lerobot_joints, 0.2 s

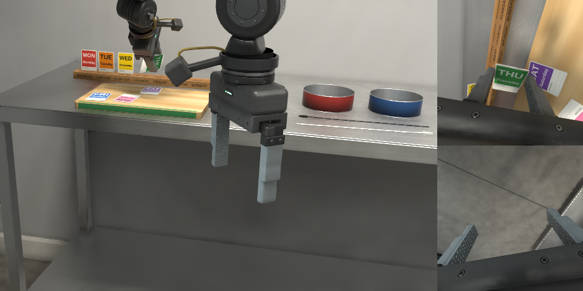R joints -44 130 22 113 -53 15 141, 448 -452 134, 0 0 -100, 0 100 0, 110. L joints 101 26 -125 87 -78 -30 -64, 653 397 105, 43 55 -72, -43 -57 -70, 49. Torso joints 749. Base. Camera 124 -1000 400, 44 83 -34, 89 -45 4
{"right_j1.pos": -43.9, "right_j2.pos": 130.1, "right_j3.pos": 21.7, "right_j4.pos": 113.4, "right_j5.pos": -52.5, "right_j6.pos": 14.6, "right_j7.pos": 141.1, "right_grip.pos": 100, "left_j1.pos": 100.8, "left_j2.pos": 26.3, "left_j3.pos": -124.9, "left_j4.pos": 87.1, "left_j5.pos": -78.3, "left_j6.pos": -29.6, "left_j7.pos": -63.5, "left_grip.pos": 44, "t1.pos": 748.9, "forward.pos": 0.0, "left.pos": 0.0, "turn_left.pos": 0.0}

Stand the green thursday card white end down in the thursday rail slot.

{"right_j1.pos": -44.0, "right_j2.pos": 130.1, "right_j3.pos": 21.7, "right_j4.pos": 113.3, "right_j5.pos": -52.5, "right_j6.pos": 14.6, "right_j7.pos": 141.1, "right_grip.pos": 100, "left_j1.pos": 99.2, "left_j2.pos": 30.9, "left_j3.pos": -123.8, "left_j4.pos": 87.0, "left_j5.pos": -78.4, "left_j6.pos": -36.6, "left_j7.pos": -44.5, "left_grip.pos": 33, "t1.pos": 748.9, "forward.pos": 0.1, "left.pos": 0.0, "turn_left.pos": 0.0}
